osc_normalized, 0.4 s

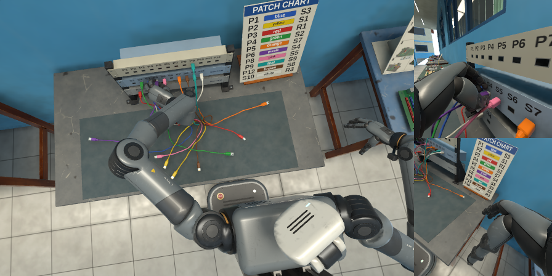R 308 -419 224, -7 29 -95, 98 18 -2, 96, tips 17 -13 122, 29 106 123, 6 107 125, -18 107 121. L 670 348 207, 75 12 -65, -23 -88 -43, 16, tips 16 -31 123, 25 -61 124, 6 -65 124, -13 -40 62. Base. Camera 186 198 1196, 21 -3 -98, -15 -99 0

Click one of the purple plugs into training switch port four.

[0.000, 0.000, 0.000, 0.000, 0.000, 0.000, -1.00, 0.000, 0.000, 0.000, 0.000, 0.000, 0.000, 0.000, 0.000, 0.000, 0.000, 0.000, 0.000, -0.014, -0.005, 0.006, 0.000, 0.000, 0.000, 0.36, 0.001, 0.023, 0.007, 0.008, -0.021, 0.010, 0.000, -0.006, -0.003, 0.001, -0.003, 0.008, 0.000, 0.000, 0.000]
